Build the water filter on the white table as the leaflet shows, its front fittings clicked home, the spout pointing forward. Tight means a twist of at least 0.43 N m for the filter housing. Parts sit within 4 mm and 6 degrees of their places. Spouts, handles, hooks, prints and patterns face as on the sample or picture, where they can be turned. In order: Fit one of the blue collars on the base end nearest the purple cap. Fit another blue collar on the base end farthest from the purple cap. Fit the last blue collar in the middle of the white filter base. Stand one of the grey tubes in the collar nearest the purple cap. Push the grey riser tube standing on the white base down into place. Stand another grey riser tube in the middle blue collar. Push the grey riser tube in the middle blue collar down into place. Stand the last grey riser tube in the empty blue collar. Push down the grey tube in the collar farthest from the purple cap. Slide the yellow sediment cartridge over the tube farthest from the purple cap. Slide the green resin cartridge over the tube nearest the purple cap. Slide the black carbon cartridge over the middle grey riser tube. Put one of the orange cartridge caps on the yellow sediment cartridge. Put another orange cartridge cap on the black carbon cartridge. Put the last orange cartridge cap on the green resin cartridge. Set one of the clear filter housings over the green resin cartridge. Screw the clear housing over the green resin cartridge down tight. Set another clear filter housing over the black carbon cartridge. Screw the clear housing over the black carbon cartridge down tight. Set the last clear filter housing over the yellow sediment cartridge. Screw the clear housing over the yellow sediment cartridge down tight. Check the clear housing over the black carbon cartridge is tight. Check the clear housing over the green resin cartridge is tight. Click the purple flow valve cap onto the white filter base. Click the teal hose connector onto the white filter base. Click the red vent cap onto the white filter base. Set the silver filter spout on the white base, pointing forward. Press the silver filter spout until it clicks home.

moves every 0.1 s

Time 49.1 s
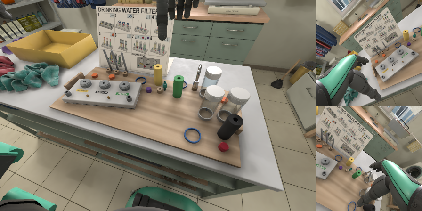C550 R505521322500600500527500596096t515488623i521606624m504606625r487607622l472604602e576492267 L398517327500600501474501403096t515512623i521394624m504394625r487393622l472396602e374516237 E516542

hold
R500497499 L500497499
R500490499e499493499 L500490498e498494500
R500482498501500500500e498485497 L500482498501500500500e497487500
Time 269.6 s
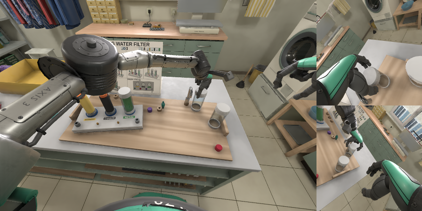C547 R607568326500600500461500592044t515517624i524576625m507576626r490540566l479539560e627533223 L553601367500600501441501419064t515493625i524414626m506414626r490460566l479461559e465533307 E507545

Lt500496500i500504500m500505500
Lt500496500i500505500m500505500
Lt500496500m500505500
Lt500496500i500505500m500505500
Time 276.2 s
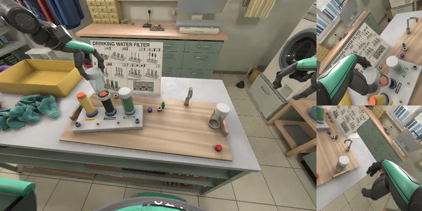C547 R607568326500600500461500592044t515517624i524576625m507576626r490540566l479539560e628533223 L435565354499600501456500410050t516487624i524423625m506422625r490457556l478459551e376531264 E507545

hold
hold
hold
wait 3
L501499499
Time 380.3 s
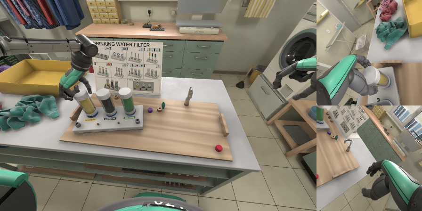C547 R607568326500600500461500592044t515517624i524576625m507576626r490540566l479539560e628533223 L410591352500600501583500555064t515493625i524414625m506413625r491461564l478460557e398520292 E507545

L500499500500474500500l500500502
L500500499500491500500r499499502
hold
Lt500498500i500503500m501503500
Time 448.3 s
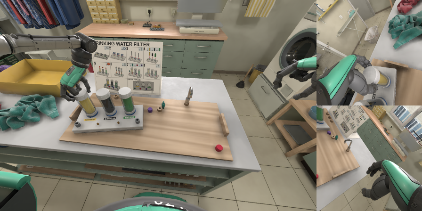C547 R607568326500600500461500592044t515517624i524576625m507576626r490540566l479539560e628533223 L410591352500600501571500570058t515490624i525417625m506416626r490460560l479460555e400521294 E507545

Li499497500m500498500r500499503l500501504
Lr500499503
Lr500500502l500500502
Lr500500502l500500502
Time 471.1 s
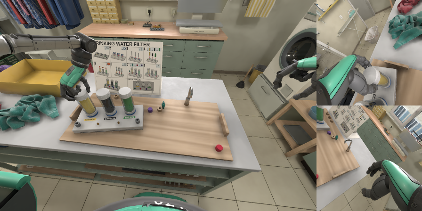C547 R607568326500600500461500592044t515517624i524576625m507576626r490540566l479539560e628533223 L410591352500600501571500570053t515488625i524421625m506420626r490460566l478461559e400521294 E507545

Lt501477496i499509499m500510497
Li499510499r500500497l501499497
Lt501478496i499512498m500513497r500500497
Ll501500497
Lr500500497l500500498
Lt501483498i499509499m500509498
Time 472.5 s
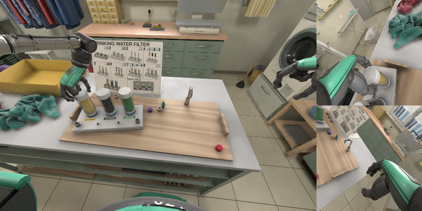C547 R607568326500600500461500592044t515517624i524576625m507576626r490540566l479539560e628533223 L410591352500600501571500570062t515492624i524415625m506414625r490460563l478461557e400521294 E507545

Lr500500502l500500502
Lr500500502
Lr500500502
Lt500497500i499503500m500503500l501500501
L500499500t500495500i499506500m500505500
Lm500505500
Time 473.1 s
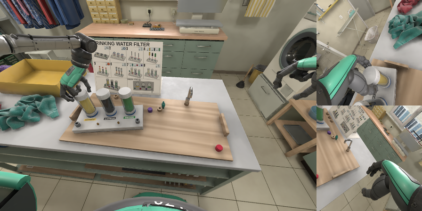C547 R607568326500600500461500592044t515517624i524576625m507576626r490540566l479539560e628533223 L410591352500600501571500570060t515491624i524417625m506416625r490460566l479461559e400521294 E507545

Lt500496500i500505500m500505500
Lt500496500i500505500m500505500
Lt500496500i501500500m500501500
Lt500496500i500502500m500502499
Lt501487499i499506500m500506499r500499498l500500498
Lt501480497i499511499m500510498r500500497
Lt501479497m500511498l501500497
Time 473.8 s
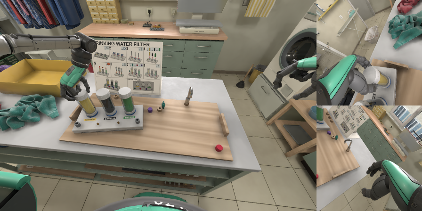C547 R607568326500600500461500592044t515517624i524576625m507576626r490540566l479539560e628533223 L410591352500600501571500570051t515486625i524421626m506420625r490460564l479461558e400521294 E507545

Lt501478496i499513498m500513497r500500497
Lr500500497l501499498
Ll500500498
Lr500500497l500500498
hold
Lt501483498i499509499m500509498l500500499
Lt500494500i500503500m500503500r500500501
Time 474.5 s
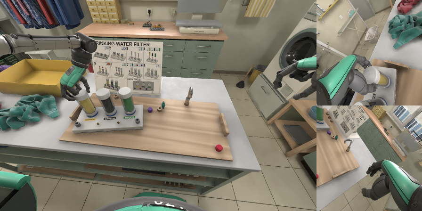C547 R607568326500600500461500592044t515517624i524576625m507576626r490540566l479539560e628533223 L410591352500600501571500570052t515487625i524421626m506420626r490460560l479460554e400521294 E507545

L500500500t500501500i500499500m500499500l500500501
Lt500501500i500499500m500499500
Lt500502500i500498500m500498500
Lt500502500i500498500m500498500
Lt500505500i500494500m500495500r500500501l501500501
Lr500500502l500500502
Lt500503500m500497500r500499503
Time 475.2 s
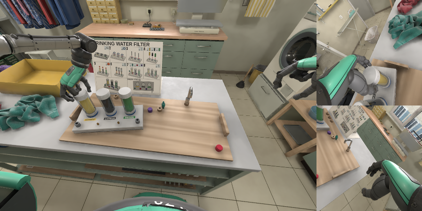C547 R607568326500600500461500592044t515517624i524576625m507576626r490540566l479539560e628533223 L410591352500600501571500570064t515492625i524414626m506414626r490460562l479460556e400521294 E507545

Lr500499503l500500502
Lr500500502l500500502
Li499500500r500500502
Lt500498500i499502500m500503500r500500502l500501502
Lt500496500i500504500m500505500
Li500504500m500505500
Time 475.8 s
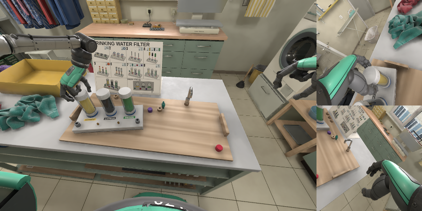C547 R607568326500600500461500592044t515517624i524576625m507576626r490540566l479539560e628533223 L410591352500600501571500570061t515492625i524415626m506416626r490459566l478461559e400521294 E507545

Lt500496500i500504500m500505500
Lt500496500i500505500m500505500
Lt500496500i500505500m500501500
Lt500501500i500505500
Lt500496500i500501500m500503499
Lt500488498i499505499m500508498r500500498l501499498
Lt501479497i499509499m500511498r500500497
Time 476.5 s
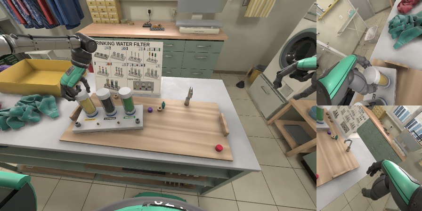C547 R607568326500600500461500592044t515517624i524576625m507576626r490540566l479539560e628533223 L410591352500600501571500570052t515487624i524421625m506420625r491459565l479461558e400521294 E507545

Lt501478496i499510498m500512497l501499497
Lt501478496i499512498m500513497r499500497
Lm500514497r499500497l500500498
Ll500500498
Lr500500497l500500498
Lt501483498i499508499m500510498
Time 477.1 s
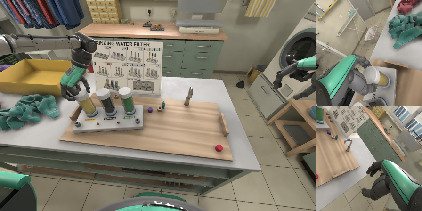C547 R607568326500600500461500592044t515517624i524576625m507576626r490540566l479539560e628533223 L410591352500600501571500570050t515486624i524422625m506421625r490460560l479460554e400521294 E507545

Lt500494500i500503500m500503500r500499500l500500501
Lt500501500i500499500m500499500r500500502
Lt500501500i500499500m500499500
Lt500502500i500498500m500498500
Lt500502500i500498500m500498500
Lt500505500i500494500m500495500r500500501
Lt500504500r500500502l500500502
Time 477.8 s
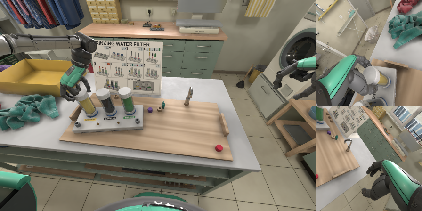C547 R607568326500600500461500592044t515517624i524576625m507576626r490540566l479539560e628533223 L410591352500600501571500570061t515491625i524416625m507415626r490460562l478460556e400521294 E507545

hold
Lr500500502
Lr500500502l501500502
Lr500500502
Lt500497500i499503500m500503500r500500502l501501502
Lt500495500i499505500m500505500
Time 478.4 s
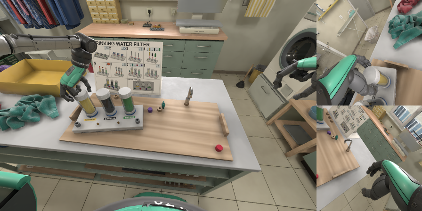C547 R607568326500600500461500592044t515517624i524576625m507576626r490540566l479539560e628533223 L410591352500600501571500570062t515492625i524415625m506415626r490460566l479461559e400521294 E507545

Li500505500m500505500
Lt500496500i500505500m500505500
Lt500496500i500505500m500505500
Lt500496500i500505500m500501500
Li500501500m500502499
Lt501488499i500505500m500506499r500500498l500499498
Lt501480497i499509499m500510498r500500497l501500497
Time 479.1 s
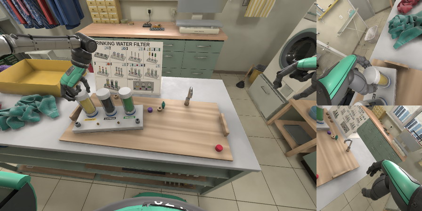C547 R607568326500600500461500592044t515517624i524576625m507576626r490540566l479539560e628533223 L410591352500600501571500570052t515487625i524421626m506419625r490460565l479461559e400521294 E507545

Lt501479496i499510498m500511497
Lt501478496i499512498m499513497r500500497l501500497
Lt501478496r500500497
Ll500500498
Lr500500497l500500498
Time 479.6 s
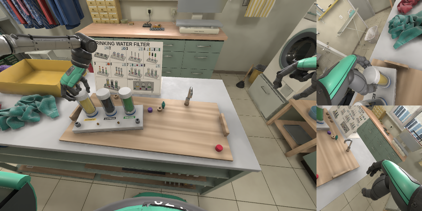C547 R607568326500600500461500592044t515517624i524576625m507576626r490540566l479539560e628533223 L410591352500600501571500570050t515486624i524421625m506420625r490460560l479461555e400521294 E507545

hold
Lt501483498i499509499m500509498
Lt500494500i500503500m500503500r500500501
Lt500501500i500499500m500499500l500500501
Lt500501500i500499500m500499500
Lt500501500i500498500m500498500
Lt500502500i500498500m500498500
Lt500505500i500494500m500495500r500500501l500500501
Lr500500502l500500502
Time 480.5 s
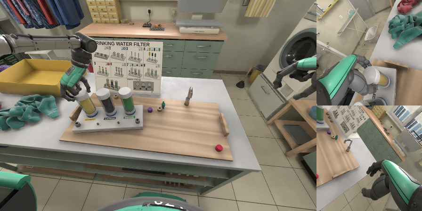C547 R607568326500600500461500592044t515517624i524576625m507576626r490540566l479539560e628533223 L410591352500600501571500570058t515490625i524417625m506416626r490460561l479461555e400521294 E507545

Lt500503500
Lm501499500r500500502
Li499500500r500500502l500500502
Lr500500502
L501499499t500497500i500503500m500503500r500500503l501500503
Lt500495500i500505500m500505500
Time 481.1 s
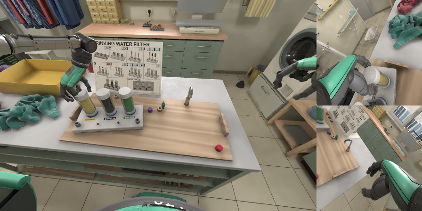C547 R607568326500600500461500592044t515517624i524576625m507576626r490540566l479539560e628533223 L410591352500600501571500570064t515493625i524414625m507414626r490460565l478461558e400521294 E507545

L500499500i500505500m500505500
Lt500496500i500505500m500505500
Lt500496500i500505500m500505500
Lt500496500i500501500m500501500
Li500502500m500502499
Lt501488499i499505500m500506499r500499498l500500498
Lt501480497i499510499m500510498r500500497
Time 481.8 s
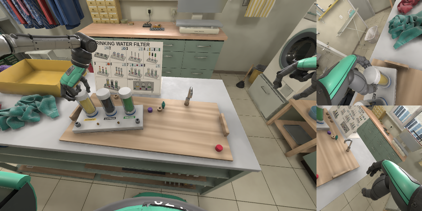C547 R607568326500600500461500592044t515517624i524576625m507576626r490540566l479539560e628533223 L410591352500600501571500570053t515487625i524420625m506419625r491460566l479461559e400521294 E507545

L500500500t501479497i499511499m500511498l500500497
Lt501478496i499513498m500513497r499500497
Lr500500497l501500497
Lr500500497
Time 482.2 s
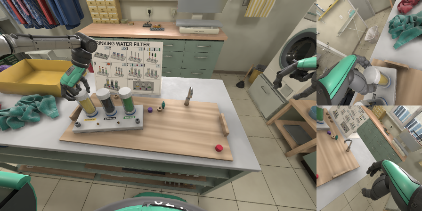C547 R607568326500600500461500592044t515517624i524576625m507576626r490540566l479539560e628533223 L410591352500600501571500570050t515486624i524421625m506420625r490460561l479461556e400521294 E507545

Lr500500497l501499498
Lr500500497l500500498
Lt501483497i499509499m500509498r500500498
L500500500t500494500i500503500m500503500r500500501l500501500
Lt500501500i500499500m500499500l500500501
Lt500501500i500499500
Lt500501500i500498500m500498500
Lt500502500i500498500m500498500
Lt500505500i500494500m500495500r500500501l501500501
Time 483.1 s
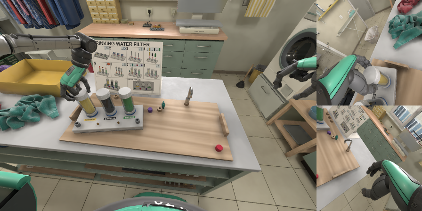C547 R607568326500600500461500592044t515517624i524576625m507576626r490540566l479539560e628533223 L410591352500600501571500570056t515489625i524418625m506417626r491460560l479461554e400521294 E507545

Li500495500r500500502l500500502
Lt500503500l500500504
Li499500500r500500502
Lr500500502l500500502
Ll500500501
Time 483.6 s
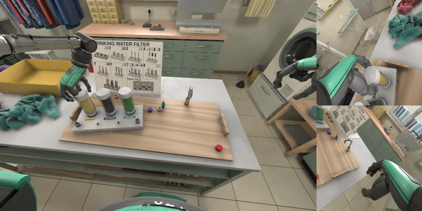C547 R607568326500600500461500592044t515517624i524576625m507576626r490540566l479539560e628533223 L410591352500600501571500570064t515493625i523414625m506414626r491460563l478461558e400521294 E507545

Lt500497500i500502500m500503500r499500503l500500501
Lt500495500i500505500m500505500
Lm500505500
Lt500496500i500505500m500505500
Lt500496500i500505500m500505500
Lt500496500i500505500m500501500
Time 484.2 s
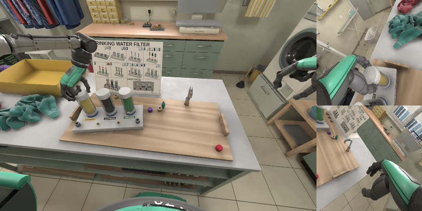C547 R607568326500600500461500592044t515517624i524576625m507576626r490540566l479539560e628533223 L410591352500600501571500570053t515488625i524420626m506419625r490460566l478461559e400521294 E507545

Li500502500m500502499
Lt501487498i500505499m500506498r500499498l501500498
Lt501479497i499509499m500510498r500500497
Lt501479497i499510499m500511498l501500497
Lt501478496i499512498m500513497r500500497
Lr500500497l501500498
Ll501500498
Lr500500497l500500498
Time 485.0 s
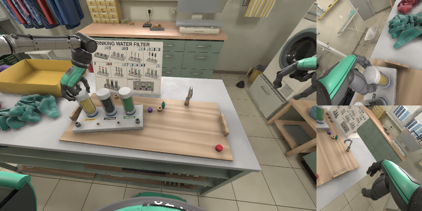C547 R607568326500600500461500592044t515517624i524576625m507576626r490540566l479539560e628533223 L410591352500600501571500570050t515486624i524421625m506420625r490460561l479460555e400521294 E507545

hold
Lt501483497i499509499m500509498l500500499
Lt500494500i500503500m500503500r500500501l501500500
Lt500501500i500499500m500499500l501500501
Lt500501500i500499500m500499500
Lt500501500i500498500m500498500
Lt500502500i500498500m500498500
L500500500t500505500i500495500m500495500r500500501l500500501
Lr500500502l500500502
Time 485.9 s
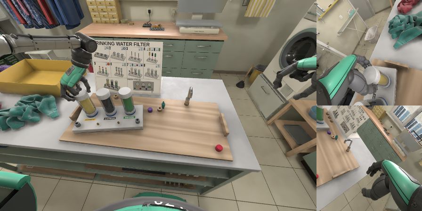C547 R607568326500600500461500592044t515517624i524576625m507576626r490540566l479539560e628533223 L410591352500600501571500570058t515490624i524417625m506417625r490461561l479460555e400521294 E507545

Lt500503500m500497500
Lr500500502l500500502
Li499500500r500500502l500500502
Lr500500502
Lt500497500i500503500m500503500r500499503l500500502
Lt500495500i500505500m500505500
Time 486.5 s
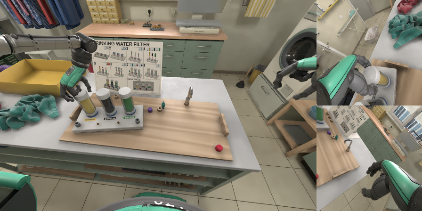C547 R607568326500600500461500592044t515517624i524576625m507576626r490540566l479539560e628533223 L410591352500600501571500570063t515492624i524415625m506414625r490460565l478461559e400521294 E507545

Lt500495500i500505500m500505500
L500499500t500495500i500505500m500505500
Lt500496500i500505500m500505500
Lt500501500i500501500m500501500
Lt500493499i499503500m500504499r500500499l501500499
Lt501484498i499507499m500507498r500500497l501500497
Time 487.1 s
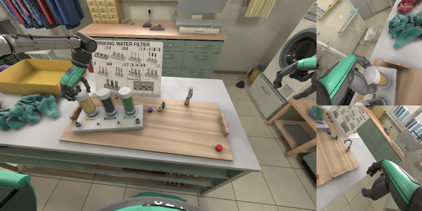C547 R607568326500600500461500592044t515517624i524576625m507576626r490540566l479539560e628533223 L410591352500600501571500570054t515488624i524420625m506419626r490460566l478461559e400521294 E507545

Lt501477497i499510499m500510498
Lt501479497i499511499m500510498r500500497
Lt501478496i499513498m500512497r500500497l500500498
Lm500513497r500500497l500500498
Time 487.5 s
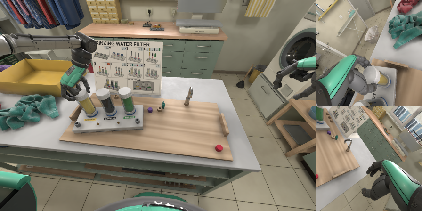C547 R607568326500600500461500592044t515517624i524576625m507576626r490540566l479539560e628533223 L410591352500600501571500570051t515485624i524420625m506420625r490460562l479460556e400521294 E507545

Lr500500497l501499498
Lt501484498i499509499m500509498l500500499
Lt500494500i500503500m500503500r500500501
L500500500t500501500i500499500m500499500l500501501
Lt500501500i500498500m500498500
Lt500501500i500498500m500498500l500500501
Lt500502500i500498500m500498500
Lt500506500i500495500m500495500r500500501l500500501
Lt500505500r500500502l500500502
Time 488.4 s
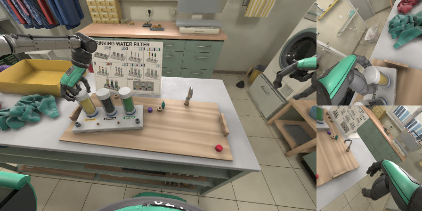C547 R607568326500600500461500592044t515517624i524576625m507576626r490540566l479539560e628533223 L410591352500600501571500570058t515490625i524417625m506416625r490460562l478461556e400521294 E507545

Lt500503500m500498500
Lr500500502l500500502
Lr500500502
Ll500500502
L500499500t500497500i500503500m500503500r500500502l501500502
Lt500495500i500505500m500505500
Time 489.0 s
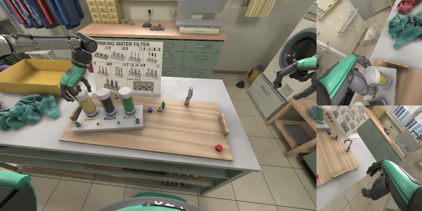C547 R607568326500600500461500592044t515517624i524576625m507576626r490540566l479539560e628533223 L410591352500600501571500570063t515492625i524414625m506415626r491460565l478461559e400521294 E507545

Li500505500m500505500
Lt500496500i500505500m500505500
Lt500496500i500505500m500502500
Lt500496500i500505500m500500499
Li499502500m500503499l500500499
Lt501488499i499505500m500507499r500500498l500500498
Lt501480497i499509499m500511498r500500497l500500497
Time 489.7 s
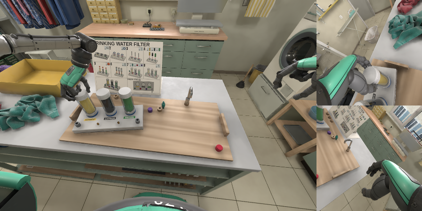C547 R607568326500600500461500592044t515517624i524576625m507576626r490540566l479539560e628533223 L410591352500600501571500570052t515486625i524420626m506420625r491460565l479461559e400521294 E507545

Lt501479497i499511499m500511498
Lt501478496i499512498m500513497r500500497l501500497
Lr500500497
Ll501499498
Lr499500497l500500498
hold
